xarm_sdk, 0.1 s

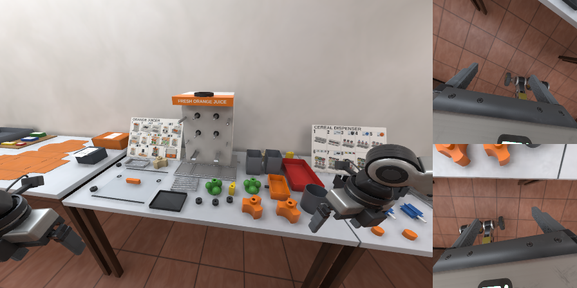R 352 -340 196, 16 0 -99, 1 -100 0, 110. L 352 341 197, 16 0 -99, 0 -100 0, 110. Base. Camera 129 -8 544, 90 -8 -42, -9 -100 0
right.set_servo_cartesian([352.5, -340.4, 195.6, 179.8, -9.2, 0.4])
right.set_gripper_position(850)
left.set_servo_cartesian([352.1, 340.7, 197.2, -180.0, -9.5, 0.1])
left.set_gripper_position(850)
base.move(0.0, 0.0, 0.0)

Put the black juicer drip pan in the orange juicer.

right.set_servo_cartesian([354.5, -340.6, 194.2, 179.8, -9.0, 0.4])
left.set_servo_cartesian([354.4, 340.6, 196.1, -180.0, -9.3, 0.1])
base.move(42.5, 0.0, -0.7)
